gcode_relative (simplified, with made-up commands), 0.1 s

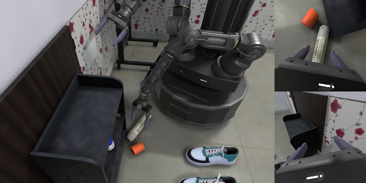R 414 -431 562, 86 -11 -50, 1 -97 23, 110. L 461 -183 81, 26 1 -97, 3 -100 0, 84. Camera 1013 201 1027, -57 -41 -71, -58 81 0

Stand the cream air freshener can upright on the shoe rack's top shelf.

T2 G91 G1 X0.7 Y-0.1 Z-2.6
